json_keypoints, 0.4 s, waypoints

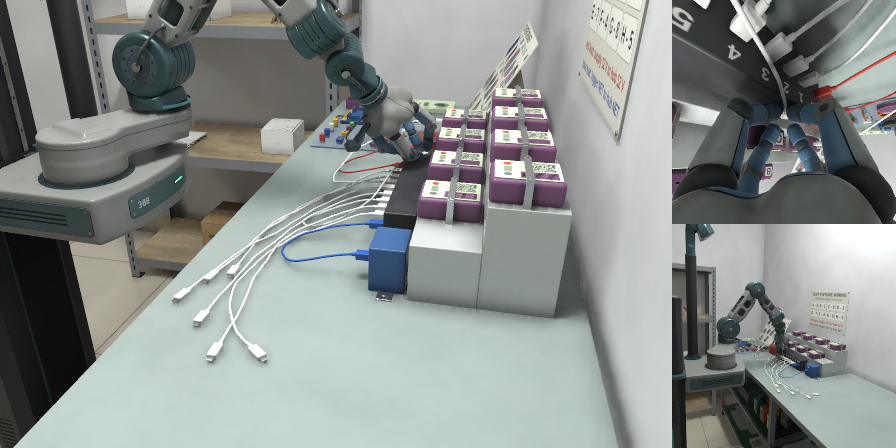R 578 337 898, 44 51 -74, -25 86 45, 19, tips 0 -18 157, 18 0 157, 0 20 158, -20 0 158. Base. Camera 743 -795 1276, -26 86 -44, 96 28 -1
{"arm": {"points": [525.8, 276.0, 987.0, 582.9, 320.8, 889.5, 573.3, 354.2, 907.0], "thumb": [0.0, -18.4, 157.2], "index": [17.9, 0.0, 156.8], "middle": [0.0, 19.5, 157.6], "ring": [-19.7, 0.0, 157.5]}, "base": [0.0, 0.0, 0.000]}

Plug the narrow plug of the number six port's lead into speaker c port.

{"arm": {"points": [526.0, 276.5, 985.3, 581.1, 327.7, 891.1, 575.3, 348.3, 901.9], "thumb": [0.0, -11.2, 158.1], "index": [10.8, 0.0, 157.9], "middle": [0.0, 11.0, 157.6], "ring": [-11.2, 0.0, 157.5]}}
